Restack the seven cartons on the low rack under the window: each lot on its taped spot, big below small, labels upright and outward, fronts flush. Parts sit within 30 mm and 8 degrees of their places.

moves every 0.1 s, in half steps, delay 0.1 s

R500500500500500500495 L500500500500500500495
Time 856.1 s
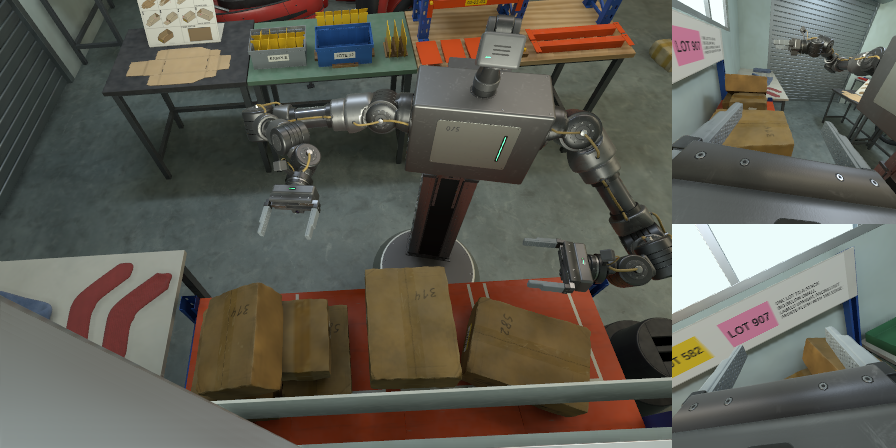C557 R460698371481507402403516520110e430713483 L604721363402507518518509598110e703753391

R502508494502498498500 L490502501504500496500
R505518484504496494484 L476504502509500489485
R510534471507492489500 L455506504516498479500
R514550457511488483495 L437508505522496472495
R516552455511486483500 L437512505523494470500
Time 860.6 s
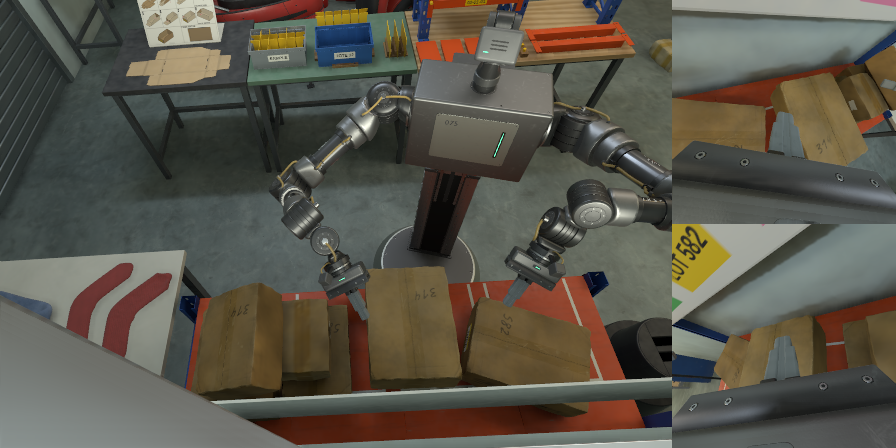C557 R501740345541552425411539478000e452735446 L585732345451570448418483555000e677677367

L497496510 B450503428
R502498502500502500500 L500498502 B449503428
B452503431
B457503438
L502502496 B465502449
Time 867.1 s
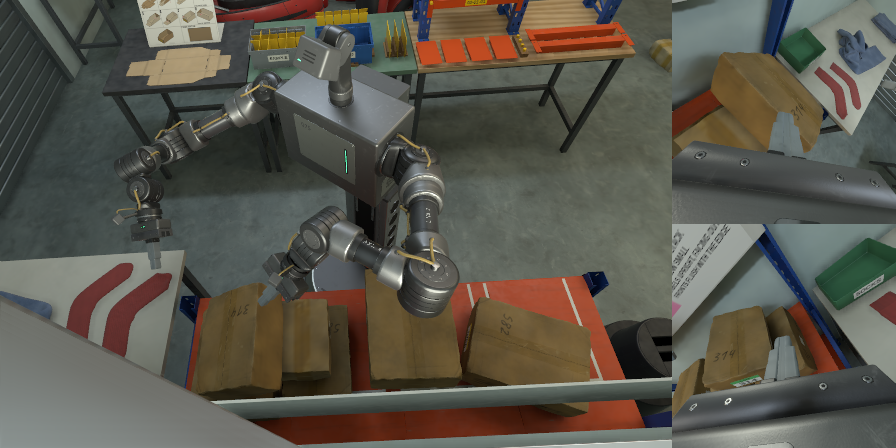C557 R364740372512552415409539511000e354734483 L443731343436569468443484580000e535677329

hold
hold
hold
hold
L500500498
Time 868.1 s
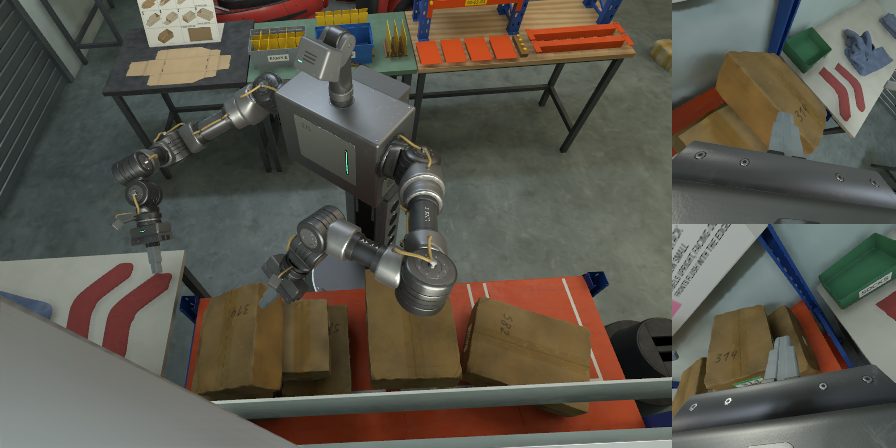C557 R365740369515553417409541509000e354734480 L443731342439572465438485577000e534675330

R526518448509484489500 L491506483507472483500e437434535
R527524442511482489500 L492508481508470481500e432436541
R529530440511482489500 L491508483508468479500e428442544
R529534444511482489500 L493506483506468478500e430448546
R529536446511482489500 L493506485506468480500e432456549
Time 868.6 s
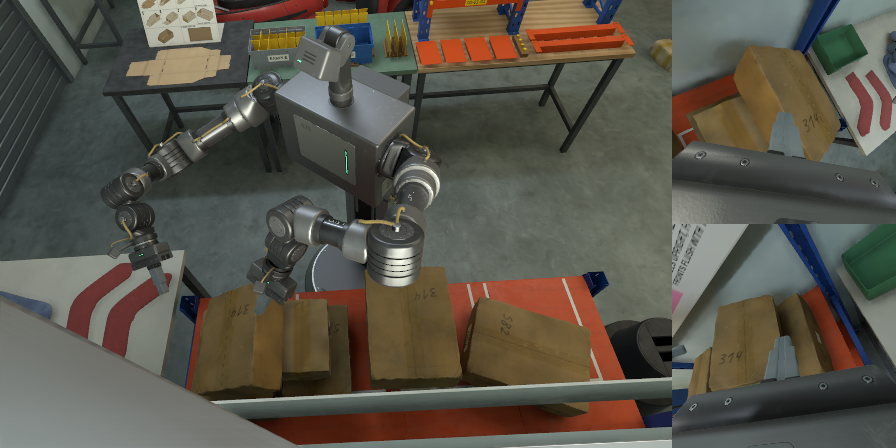C557 R372746355532557425413549499000e358730464 L441733338461582458419492559000e520659338

R529536444509482489500 L493506485506468480500e432462551
R529542442509484491500 L493508485508468481500e432470551
R527542446509484491500 L493508485506470480500e436474549
R522534458509488493500 L495506490505476484500e447486538
R514526471506490495500 L497504494503484488500e461492529
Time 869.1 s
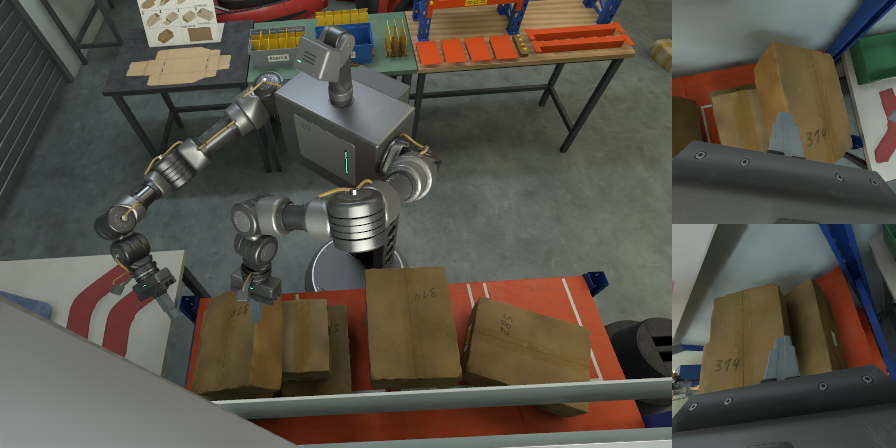C557 R379756342549559436418557490000e367721444 L439735334487588455406505535000e503651351

R514524477506494495500e547448440 L500502496503486492500
R514524477506494495500e562446433 L498504496503486492500e470496524
R508520475504496496500e565458439 L498504496503486492500
R504518472502494498500 L497504494503488490500e468498527
R506520472502492496500 L497502494503486490500
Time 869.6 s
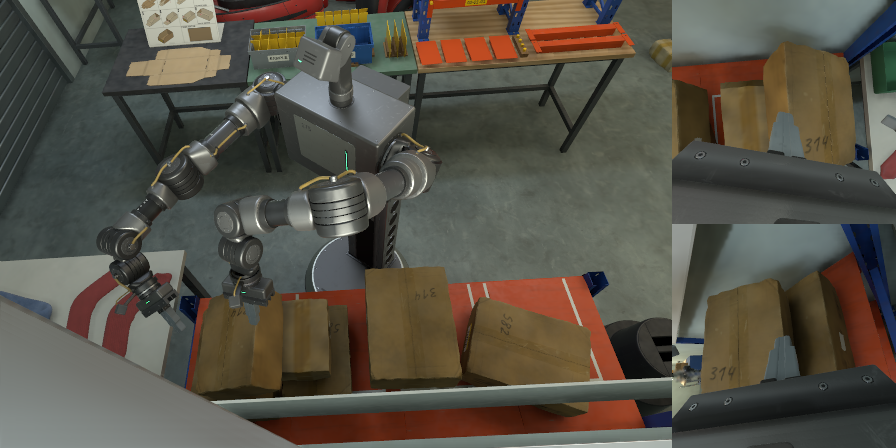C557 R382762334555559441422561488000e383708426 L438736332501590457403512522000e493649358

R510524477504492496500 L494502496503486490500
R506524476504494494500 L496504498503486492500e470508520
R510520481504494496500 L498504498503490492500
R513514491504494498500 L500502496
L500500498500498498500
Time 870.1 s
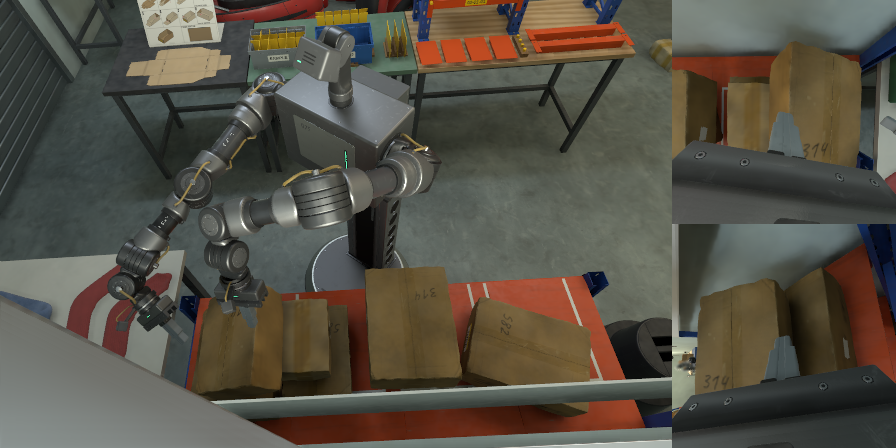C557 R384766330561560448425564485000e391714421 L437737331511591460403518513000e486651363

R502502500
hold
hold
R508514501e493504507 L508514501
R516530501e483504513 L516528501
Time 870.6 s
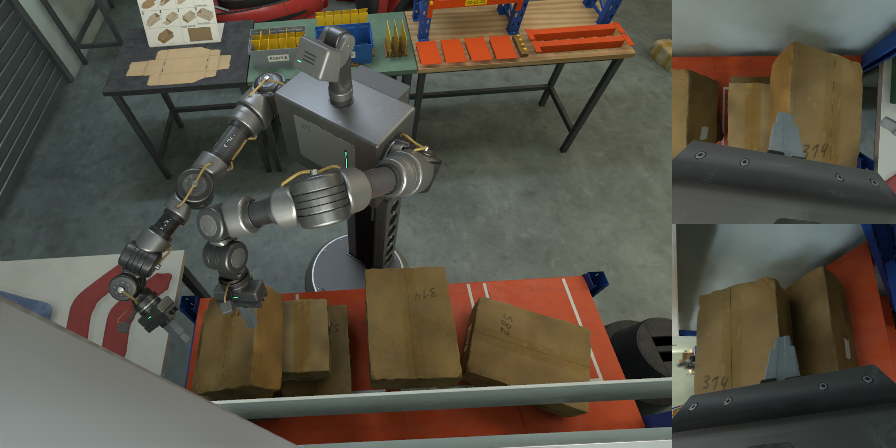C557 R384767330561560447425564485000e391715421 L437737331511591459403518513000e486651363

R526544502e485510513 L524544502500498500500
R530550502498498500500e489518509 L526552502
R532548503e495522508 L524554504
R530540502e493516507 L518548503
R526520500e487502509 L504532502
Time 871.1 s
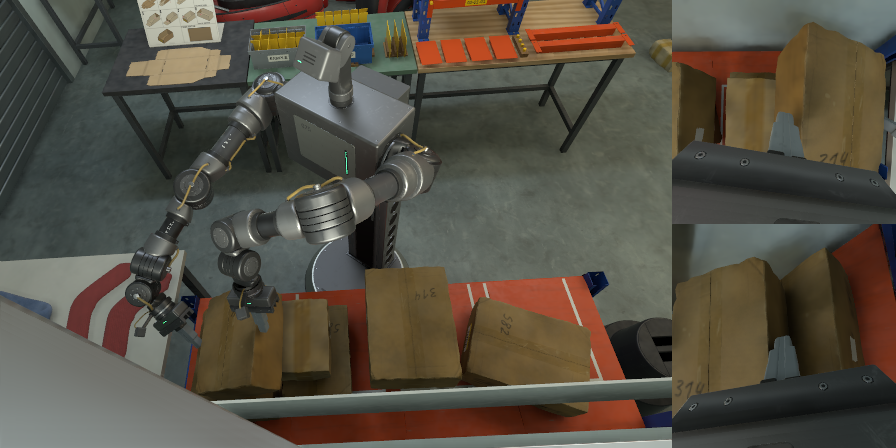C557 R392778330562559448425564484000e388719424 L443750332512591459402518512000e488657357

R522504502e485494511 L494520501
R516492501e483488509 L488510503
R514492501 L490506503
R518490499 L492504503
R522486500 L492504503500500502500
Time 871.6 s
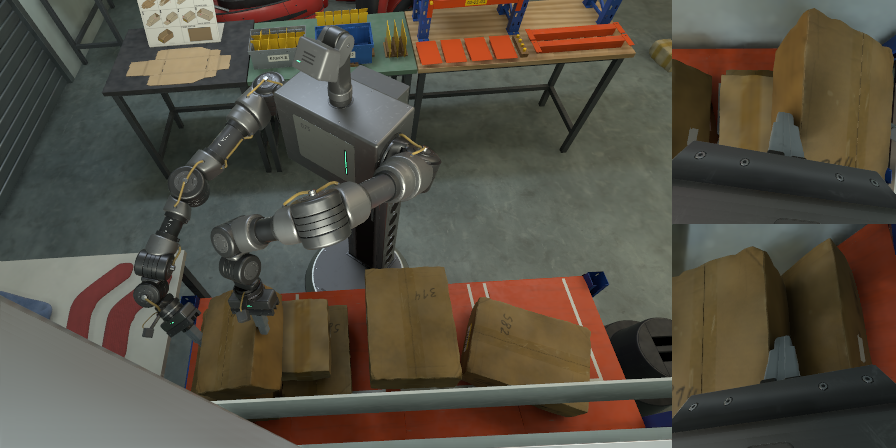C557 R394779330560560447424564485000e385717426 L442752332513590459402519512000e486659357

R524480498 L490502503
R526472498 L488496501
R528452498 L490474501
R528432496 L490454503e511468513
R528426498 L487444507
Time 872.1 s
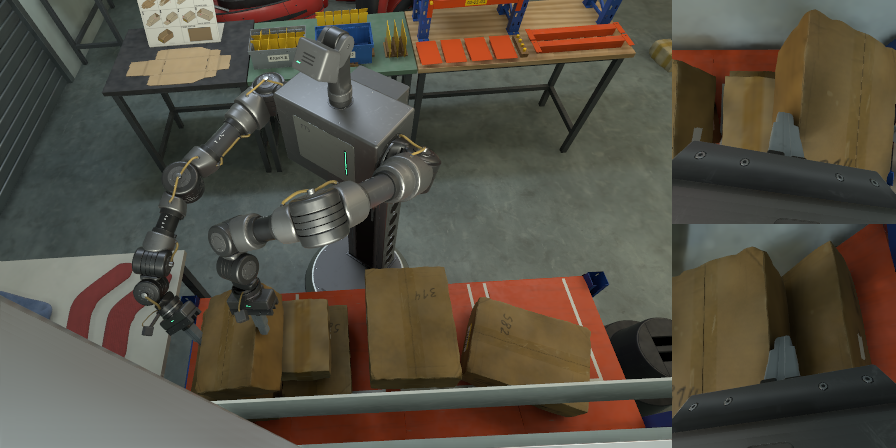C557 R395774330558562447423562487000e380712428 L442748331515590460403521511000e486656359

R528436500 L487454509
R526454500 L485472509
L484490505
L484500503
hold
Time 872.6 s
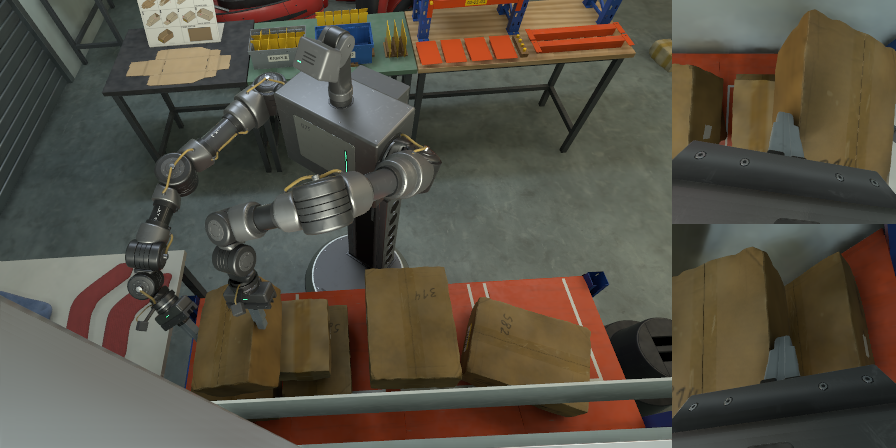C557 R395768330558562447422562487000e379708429 L442742332515590459403521511000e487652361

hold
hold
hold
hold
hold
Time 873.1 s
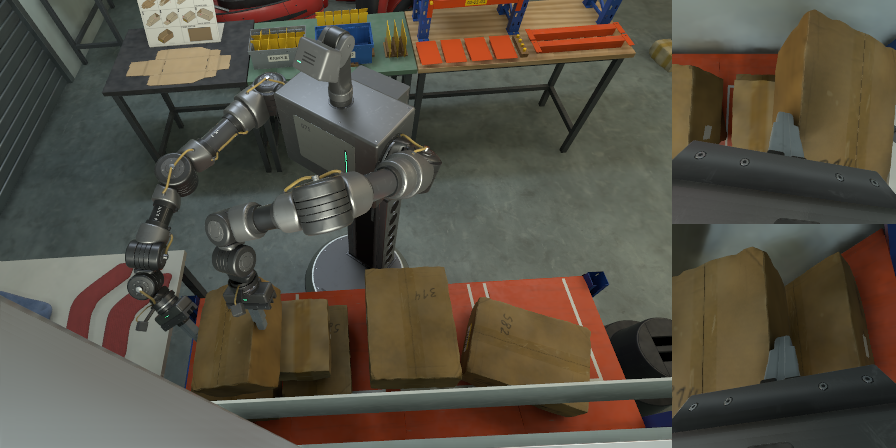C557 R395768330558562447422562487000e379708429 L442742332515590459403521511000e487652361

R520472496496496498500 L486496503501502512500
R515458493496496504500 L486494503500502520500
R505440490495494514500 L484492501498502530500
R501432490496494522500 L482494501497502536500
R499430488496494528500 L480498498499502540500
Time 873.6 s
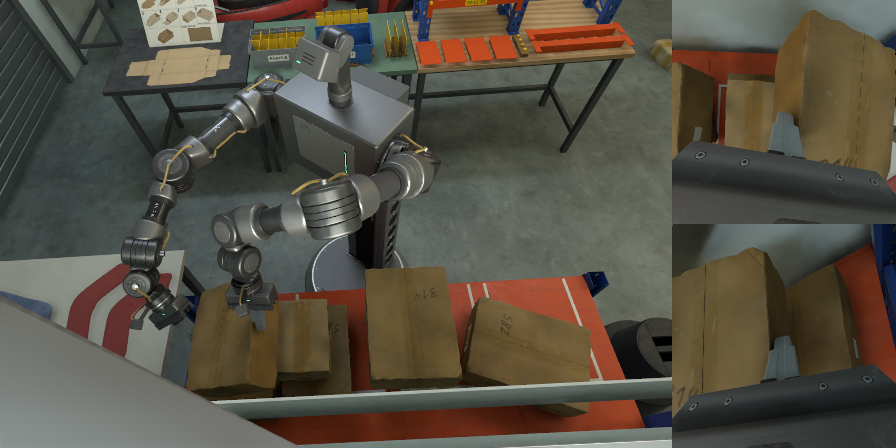C557 R391761329550568447415552486000e379700429 L441742331503591458401508510000e494651356

R499436488496494528500 L476504498499502542500
R503448488496494522500 L474508498499502538500
R507460491497496516500 L474508500499502532500
R511474493497496514500 L476514502500502528500
R513486493497494516500 L474524502500502528500
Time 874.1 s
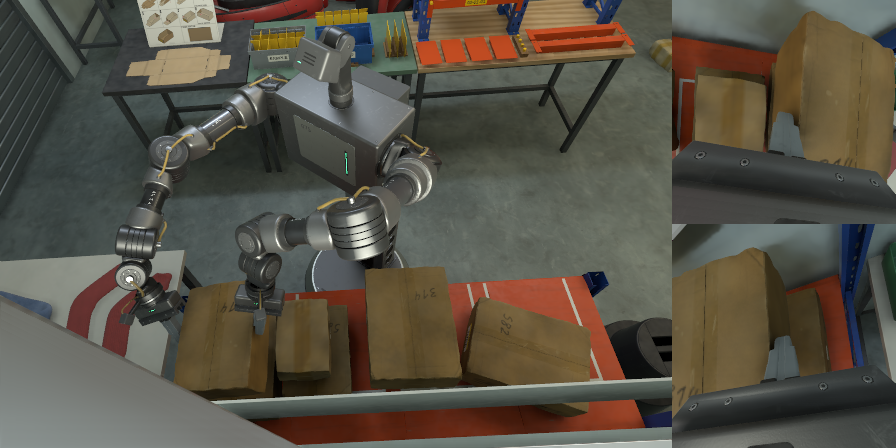C557 R386753327535577447406532485000e381690428 L440744329483589458401486510000e503653349

R513510493497494516500 L474548502498502528500e513542469
R517534493497494514500 L474570500498502528500e505556468
R521552494497494508500 L476576500498502522500
R522558496 L476568502501502516500
R526550498498496496500 L480550504
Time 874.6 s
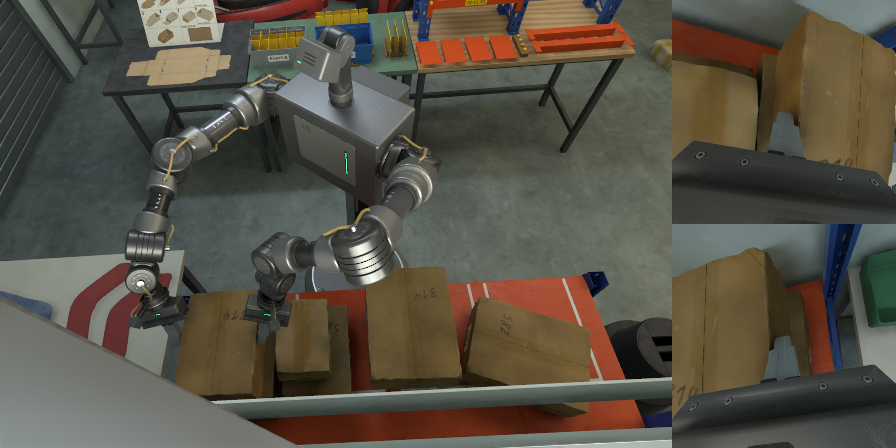C557 R384760326523581447403517484000e383690426 L438761328471585457405472509000e505664342

R528538500 L481534506e497544484
R526534500 L485530507e504550480
R522540502 L487536507
R520538500 L492534503
R514526497 L490522501
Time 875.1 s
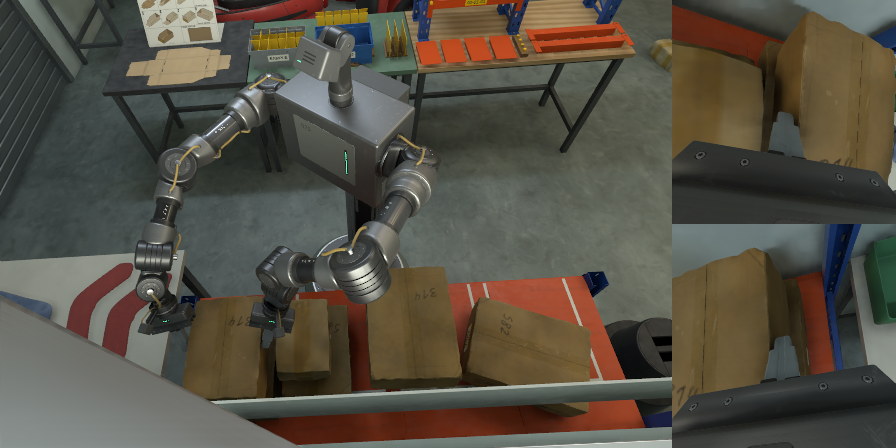C557 R384772326522582447403516484000e384698425 L438773328469585457405470509000e504676338

R514510499 L492506503
hold
hold
hold
hold
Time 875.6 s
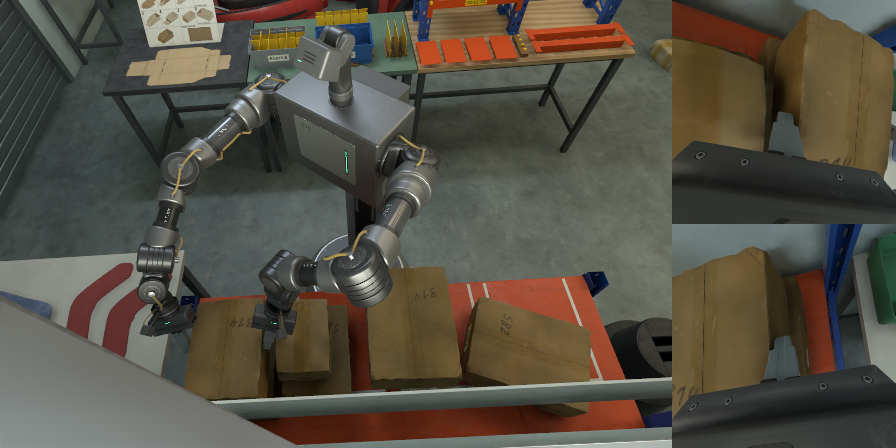C557 R384775326523581446403517483000e385701424 L438775329468584457405469510000e504679337

R506500499 L496498500
R496498500 L500498500
R490492499 L506492500
R484482499 L512480501
R492458501 L514458501
R501442506500502500500 L514442501500502502500
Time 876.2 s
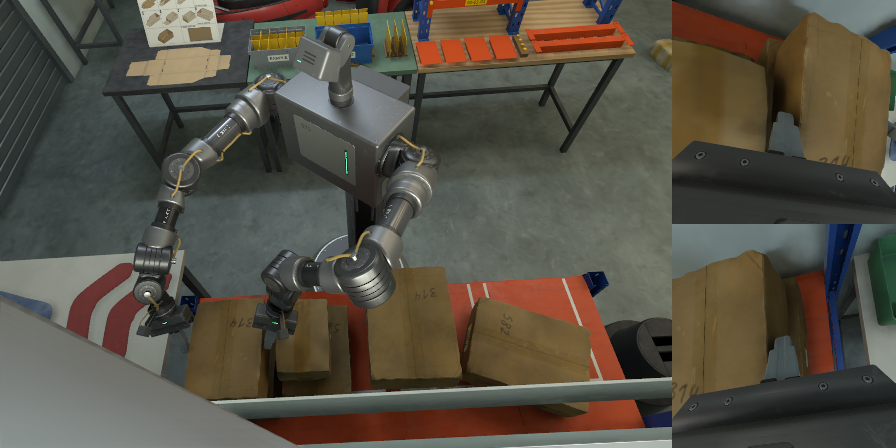C557 R382774326525581446403519482000e385702424 L439774328467584457406468510000e507678336

R513442511500504498500 L518444501500506502500
R523460516502506498500 L524462502502508502500
R530478521502508496500 L532480499504510500500
R540488525502510496500 L540486497504512502500
R557486537504514494500 L560488497506518502500e598494480
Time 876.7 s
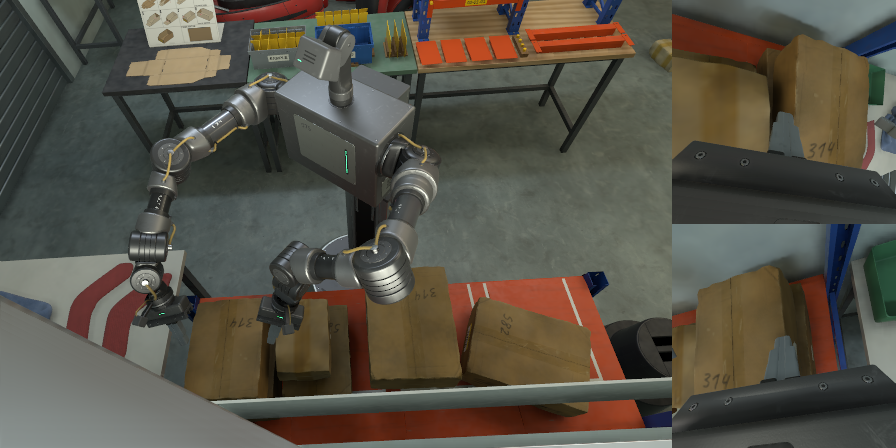C557 R386763329524581446403520486000e380692428 L444763329463584460407466515000e516671334

R574484548504518494500 L578486498508524505500e632502479
R589482560504522494500 L594486500507528507500e658514483
R597486562505522492500 L602488500507530507500
R599490564507524493500 L604490501509532507500e678548505
R597494562507524493500 L600492498509532507500e675560518
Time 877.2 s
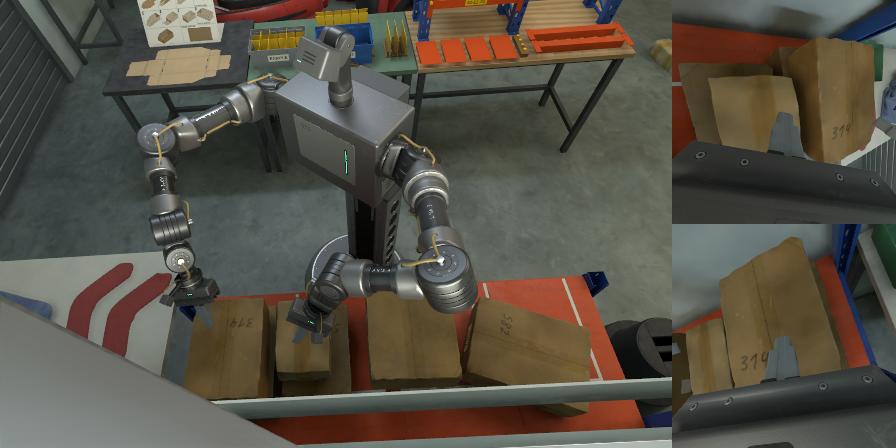C557 R404759340519581445403525503000e372687436 L463760328453584473413462531000e549673330

R595496562507524493500 L601496496509532507500
R595496562507522491500 L601496496507530507500
R589498562507522493500e528480478 L596496500507530507500
R582498555505520492500e532480475 L586498501508526505500
R563502543504516494500 L566500501506520502500
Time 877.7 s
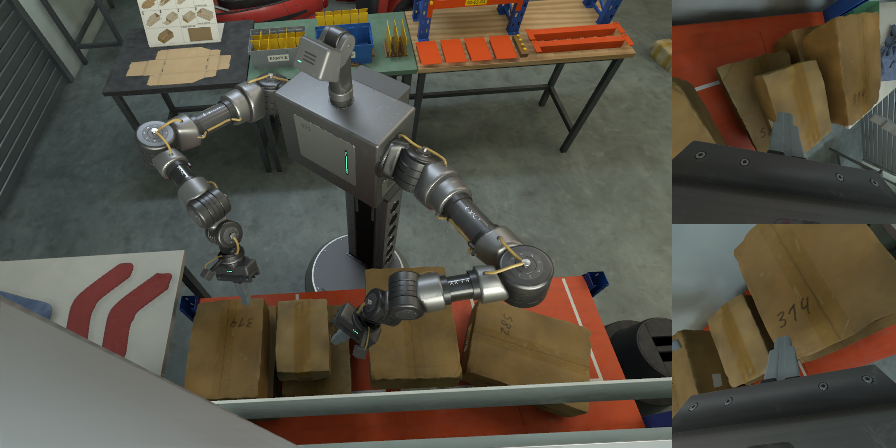C557 R427758355514583445408531523000e375684434 L488759328444582493426454549000e587687338

R542502528504510496500 L544500500504514502500
R519502514 L522500500
R506500504502502498500
hold
hold
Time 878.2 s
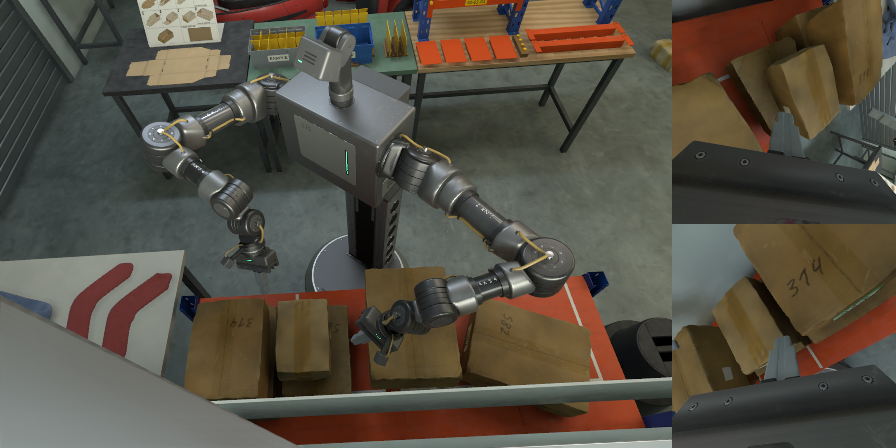C557 R437758362511584447411532532000e380681430 L499759327442581502433451555000e598691345

R500500502
B500500504
L500500500500502500500 B500500514
B500500528
R502500498 L504500500500500500500 B500500543
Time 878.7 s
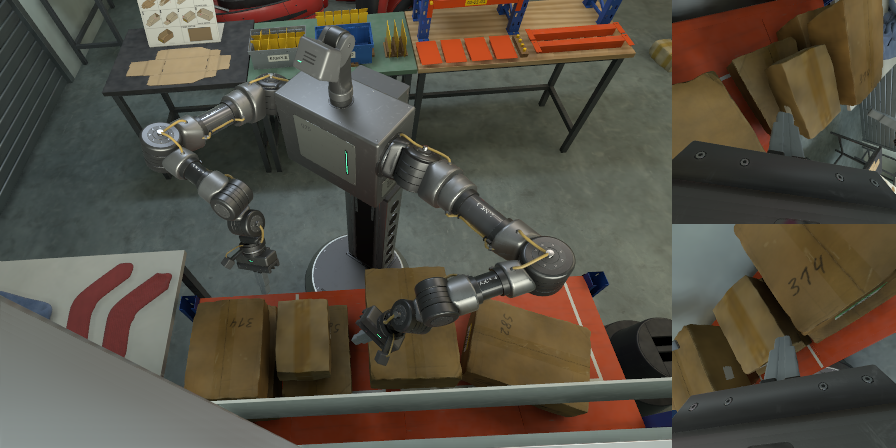C557 R438758361512584447411533531000e380681429 L501758328442581501432451555000e600691346

R506500499 B499500556
B499500567
R504498500 L504500500 B499500573
B500500578
R500498500 B499500576
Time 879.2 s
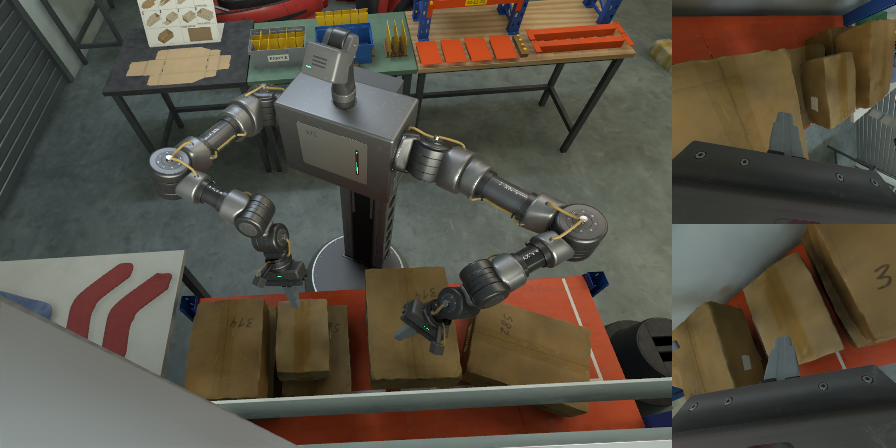C557 R464758350523584451406533512000e392681405 L531759330443581489422451540000e624691368

B499500574
B499500566
B499500558
B499500546
B499500532
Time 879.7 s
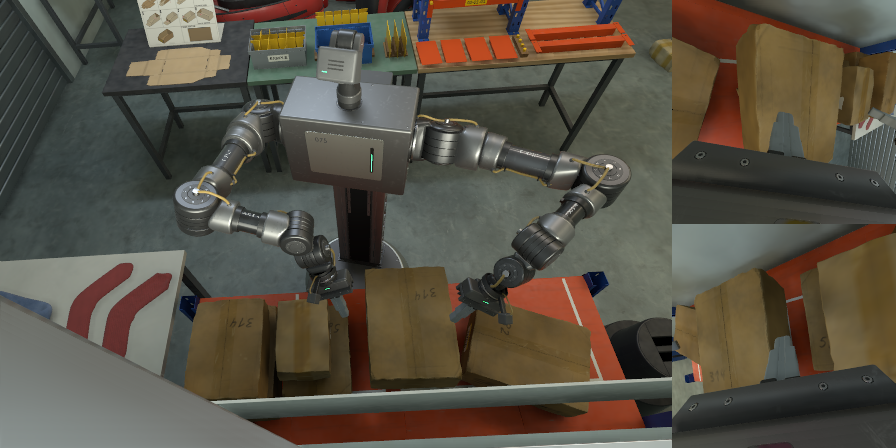C557 R498758344535584458406532487000e417681377 L569759343448581474415451518000e649691407

R494500500 L496498500 B499500516
L494498498
R494500500
L496500500
hold
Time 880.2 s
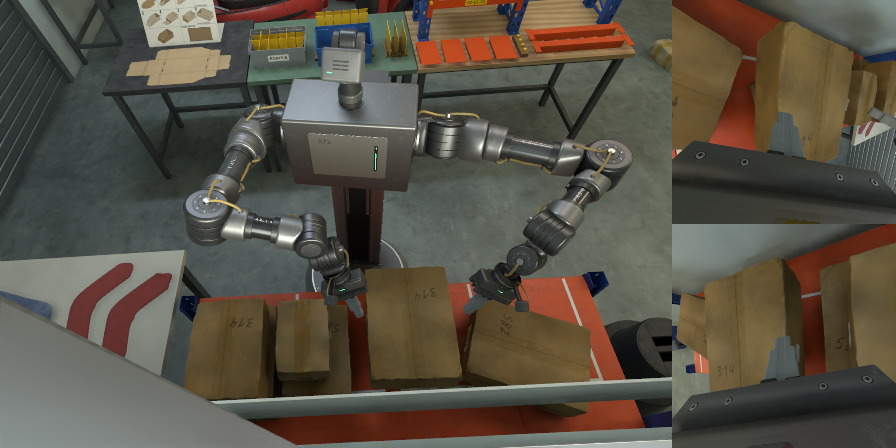C557 R503758344537584460407532483000e419681374 L574758346449581472414451514000e651691411

hold
hold
hold
hold
R500516500 L498516500
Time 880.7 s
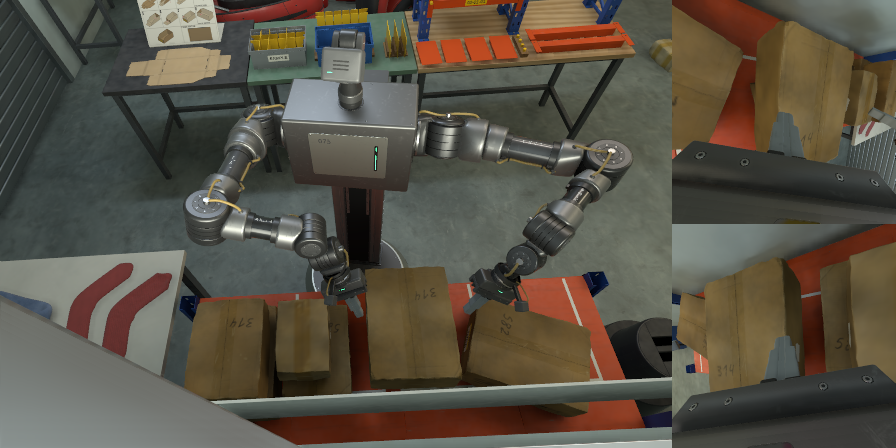C557 R503758345537584460407532483000e419681375 L574759346449581472414451514000e651691411

R500534500 L500534498
R502558500 L500556498
R502568500 L500568498
R502572500 L498572500
R502566500 L498568500
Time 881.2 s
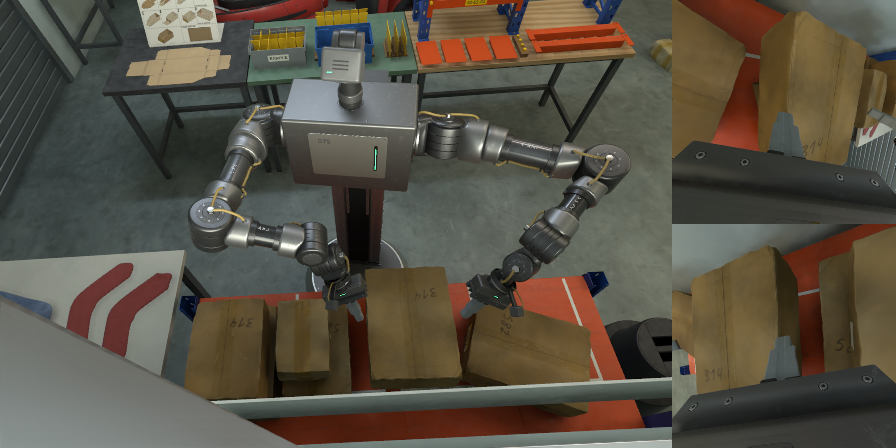C557 R504770345537584460407532483000e420692373 L574770346449581472414451514000e650695408

R508554501 L490552501
R516540503 L484538501
R518520501 L482520501500500500500
R518508503 L484508499
R514500501 L486500499
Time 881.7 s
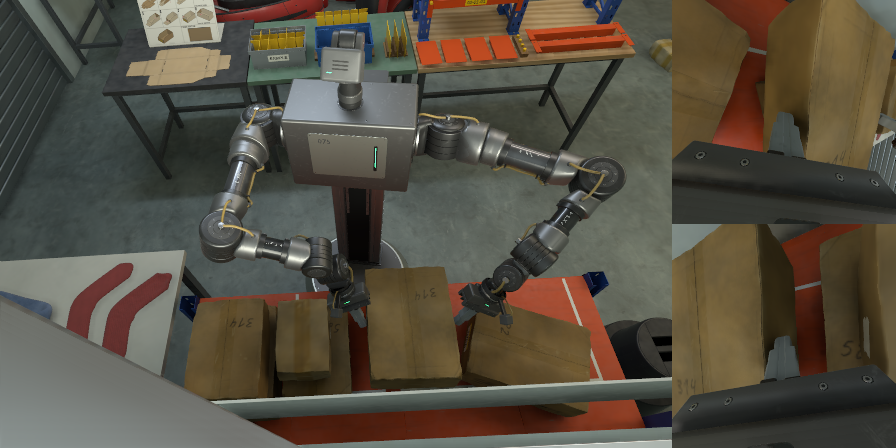C557 R506780345537584460407532483000e422699372 L571780346449581472414451514000e648697404

R518500503 L486498499
R522496502 L484494497
R524490502e516490497 L482488497500502502500
R526470502e514474499 L480468496
R526448502 L478448496
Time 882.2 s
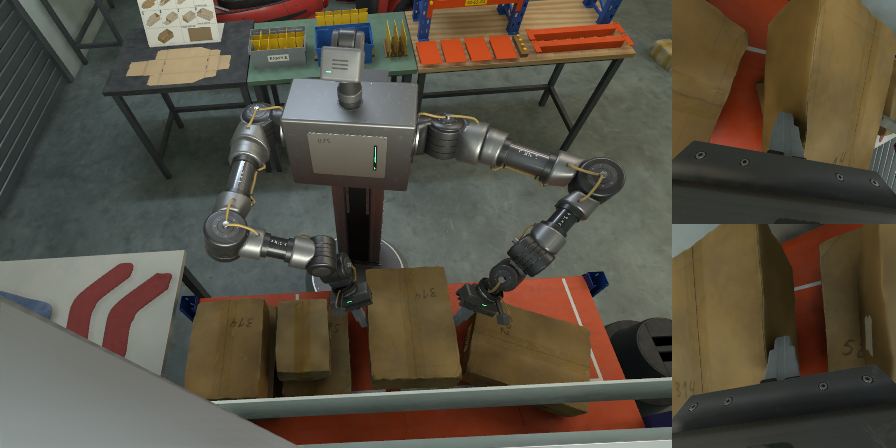C557 R507780345534585459406530484000e426696372 L570780346452583473413453513000e647696402

R524434506 L476434498
R521436512 L474436504
R521456512 L474454504
hold
L478486498
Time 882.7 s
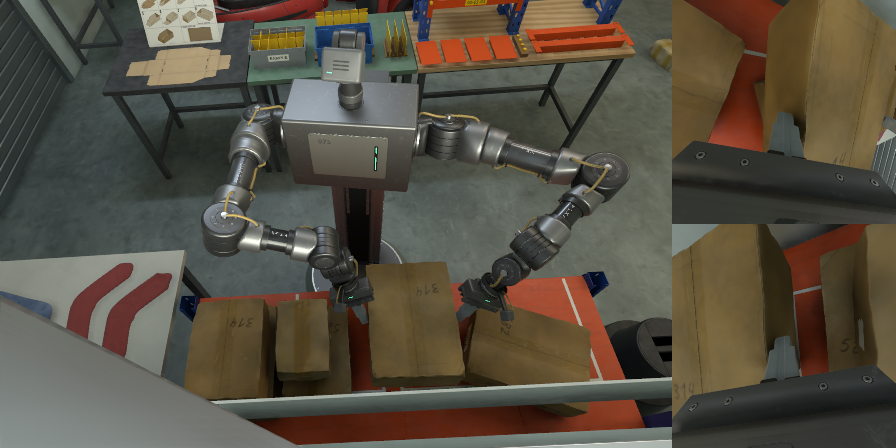C557 R507770344533585460405529484000e426690372 L570771346453584473412454513000e647693404

hold
R525486508
hold
hold
hold
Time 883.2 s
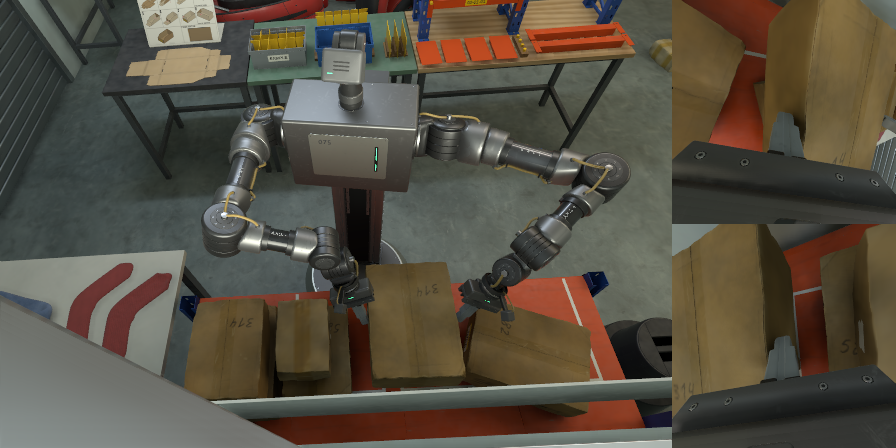C557 R507771344532586460405529485000e426689372 L570771345453584473412454513000e647693404

hold
R514474505 L468476497
R500460504 L454462496
R480440502 L434440497
R464426499 L418424495
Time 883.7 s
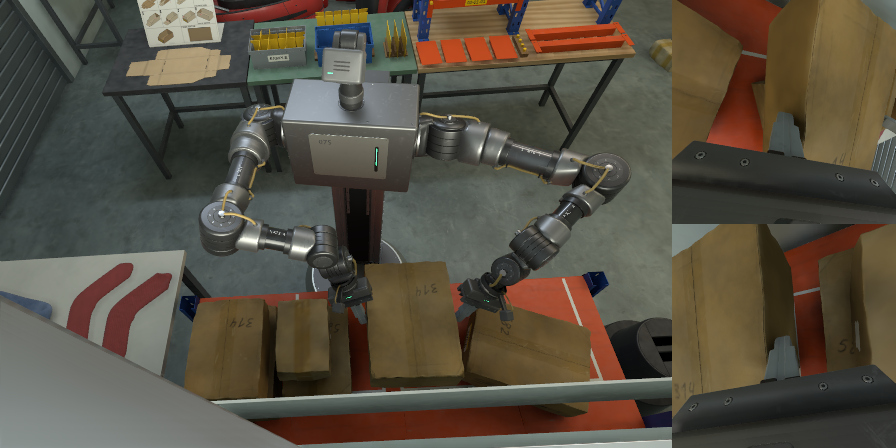C557 R505768344532586460405529484000e424688373 L569769345452584473412454513000e647692403

R452414496 L406410492
R446410494 L400406492
R444406493e419448535 L398406492
R446406494497494490500e422452540 L400406492497502508500
R442408493e420454546 L396408491
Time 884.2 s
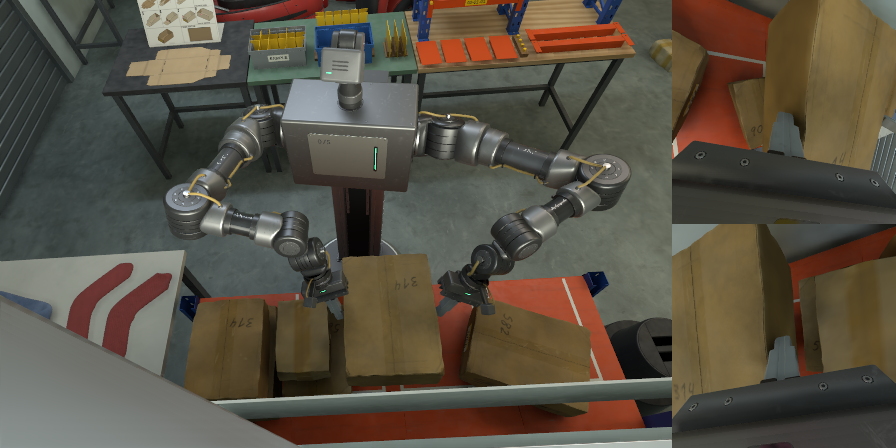C557 R487750341533586460406529484000e404674381 L550750343453584473412454512000e635679389

R438414493e424466546 L392414491495502510500
R431422490 L384422490495502510500
R425432490 L380432490
R421446487 L374444490e408452448
R417456487497494492500 L371454487e402458450
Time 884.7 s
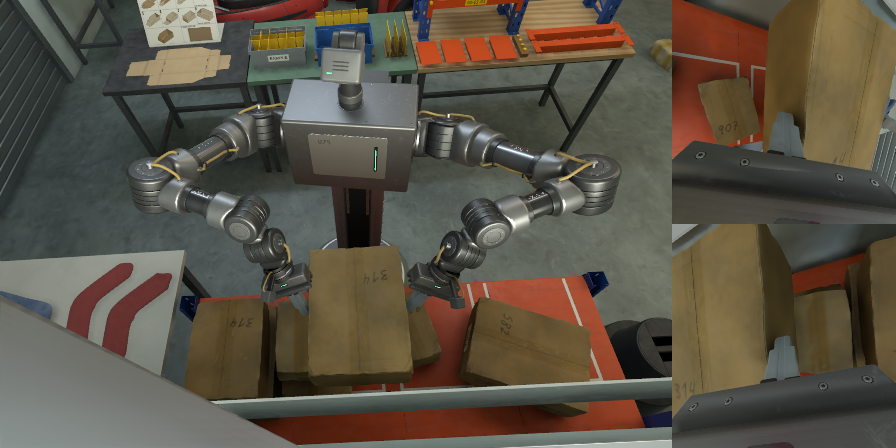C557 R467735338533586461406529483000e388668390 L531736340453584473412454512000e621668380

R415466487 L368464489e396468451
R413474487 L366472491497502510500e395482453
R413482487 L366480491e391484459
R413484487 L366482491497502510500e391492463
R415486487 L368486491e390498467
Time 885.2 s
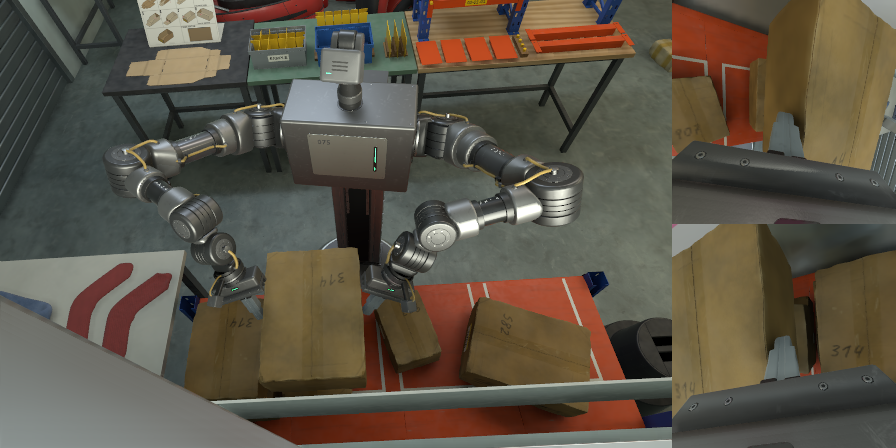C557 R440731334534586461406529483000e371670403 L504732337453584473412454511000e596660369

R413488487 L368486491495502510500
R415490485497494492500 L368490491
R413492485 L368490491
R415496485 L368494493497502510500
R415498485 L368494493497502510500e388514497
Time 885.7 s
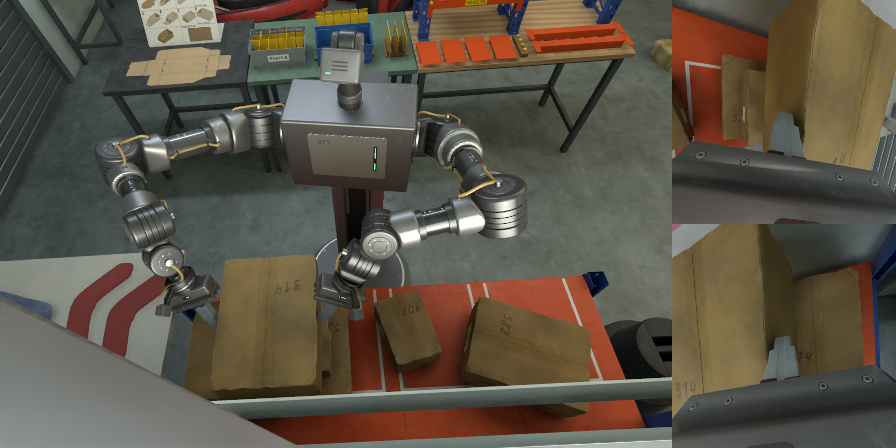C557 R413732330534585461406529482000e361674413 L477733333454584472411455510000e569660363

R417500487 L370498493e387516503
R417500487 L370498493
R427502488499494492500 L382500496497502510500
R441506489 L396504497
R467516491 L426516500
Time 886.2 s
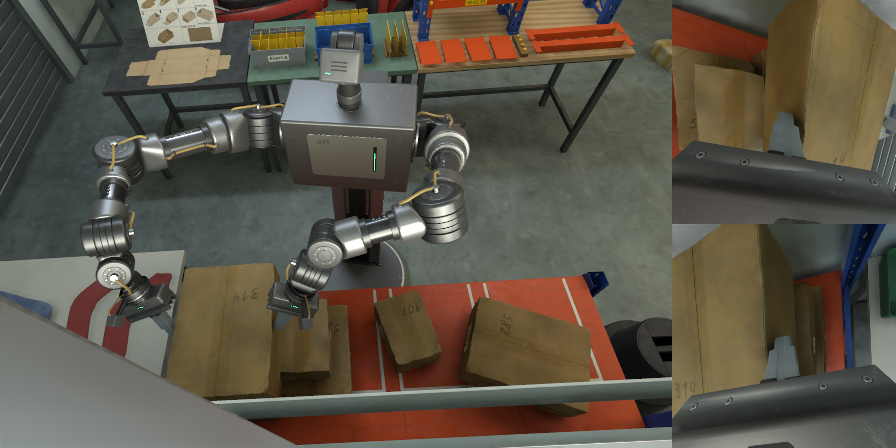C557 R387736326535585461406530481000e358677416 L450737330454584472411455510000e542665364

R488524495e498514498 L456524502
R508522501 L479522506
R516508503 L494510505
R518498503 L495498508
hold
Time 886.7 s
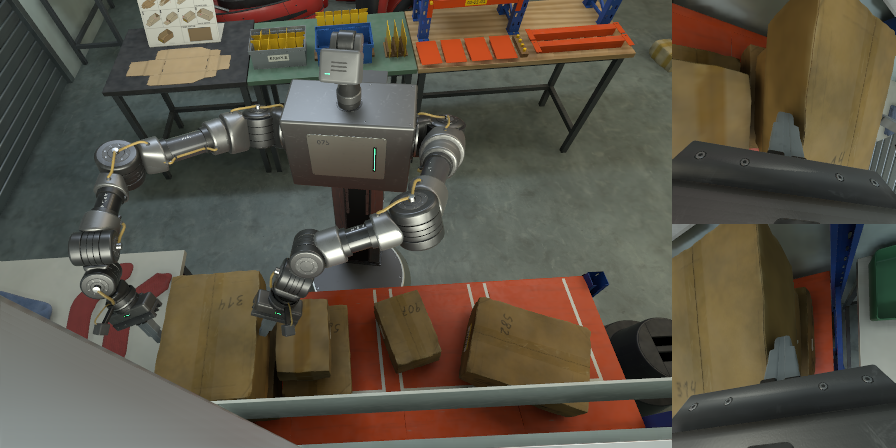C557 R378743325536585461407530480000e358680415 L442744328452583471412453510000e534671364

hold
L492500503
hold
R514500501
R510500503 L494500501
R504500504 L500500502
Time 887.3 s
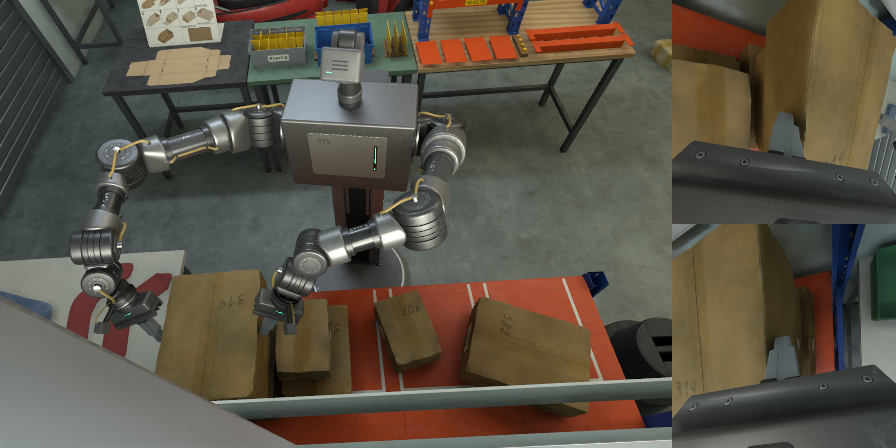C557 R379743325537585461407531480000e357681416 L442744329451582471413452511000e535672363

R492498503 L510498503
R486486505 L516488503
R490466503 L514466501
R500444502 L506444502
R502430500 L502430502
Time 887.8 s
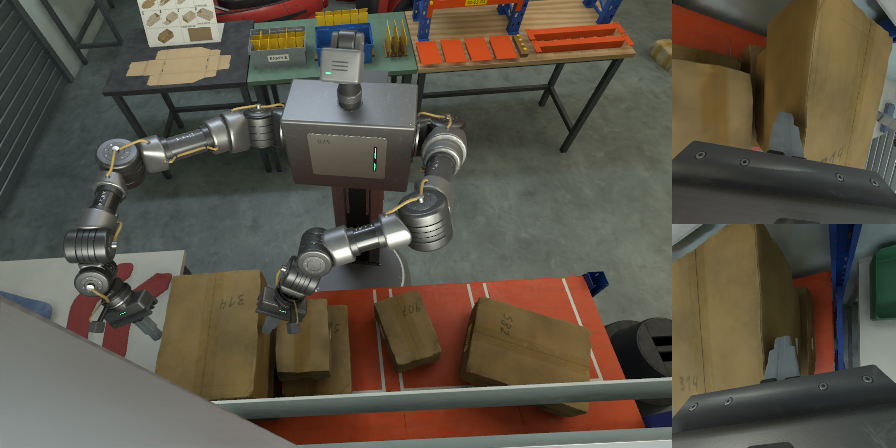C557 R376740326538584461408532479000e358678416 L444740329450582471413451511000e538668363

R500430500 L502432500e501454518
R500446500 L502446500
R500468500500500500500 L500466500
R500486500 L498484500
hold
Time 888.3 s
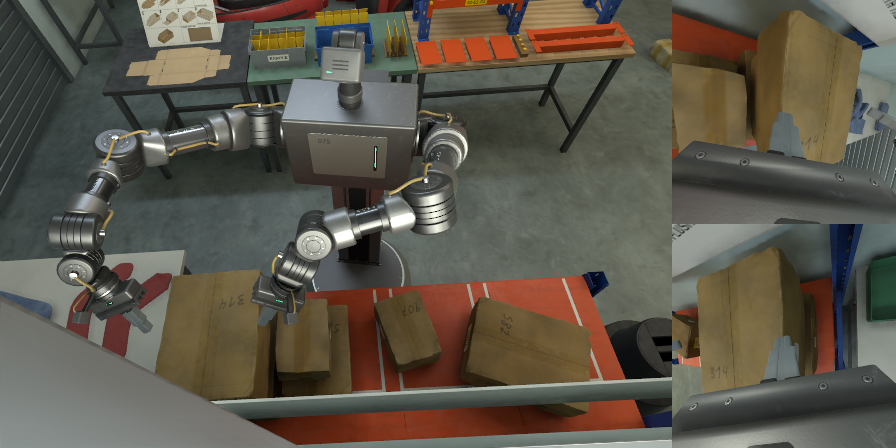C557 R377727326538584461408532479000e360672415 L445727330450582471413451511000e539661366

hold
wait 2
L502500500
R502498500 L502500500
L504500500
hold
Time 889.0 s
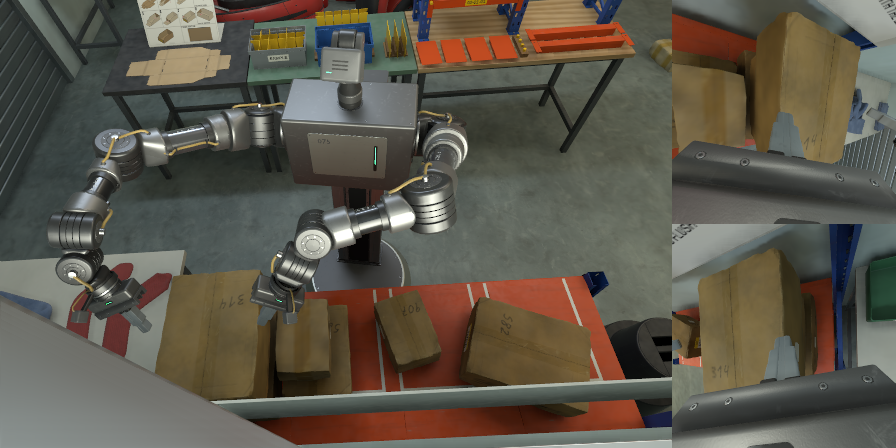C557 R377727326538584461408532479000e360672416 L444727330450582471413451511000e538661366

hold
hold
hold
B497500496
L500500500 B492500489
B486500480
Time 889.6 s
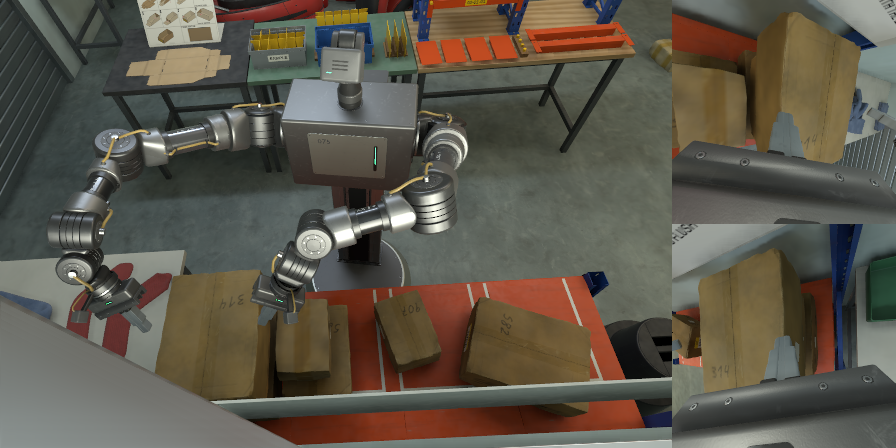C557 R376727327538584461408532480000e360672419 L444727330450582472414451511000e538661367

B480500473
R497496510 L497496510 B474501464
L497496508 B468501457
B464502450
R500498504 L500498502 B459502444
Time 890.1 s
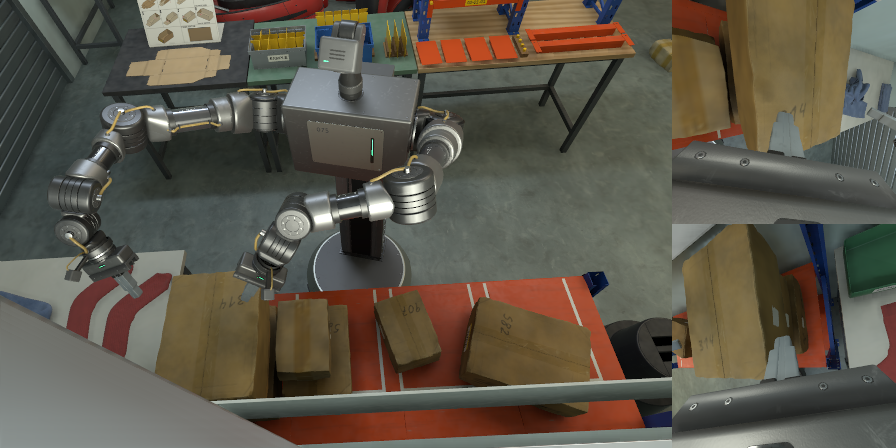C557 R363727352534584457406532490000e356672443 L431727348447582477415451521000e528661374

B454503437
B450503433
R501496506 L501496506 B447503427
B445504423
B442504419
